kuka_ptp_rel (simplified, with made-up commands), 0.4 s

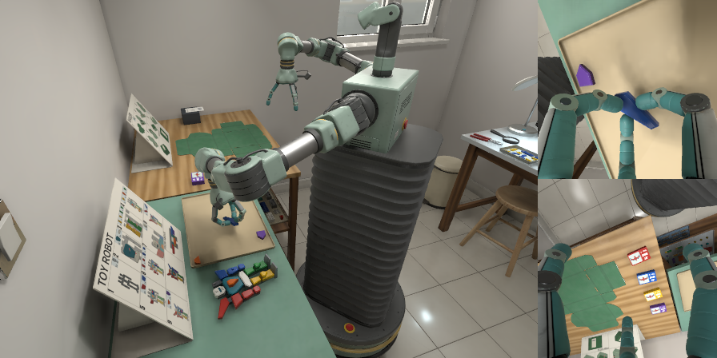R joints 102 29 -82 108 -118 124 128, 441 -102 310, 0 0 -100, 0 100 0, 142, tips 0 -82 147, 71 41 147, -71 41 147. L joints 58 73 -76 105 -129 111 60, 329 438 54, -32 -2 -95, 40 90 -15, 20, tips 0 20 133, 13 -7 131, -16 -10 133. Torso joints 396. Base. Camera -230 1049 748, 47 -70 -54, -83 -55 -1

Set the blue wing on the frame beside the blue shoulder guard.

R: PTP_REL {A1 -0.03, A2 0.08, A3 -0.05, A4 -0.11, A5 0.00, A6 -0.05, A7 -0.17}
L: PTP_REL {A1 -2.27, A2 7.57, A3 0.03, A4 -8.46, A5 4.26, A6 -3.36, A7 -9.68}
L: GRIP(16.1)
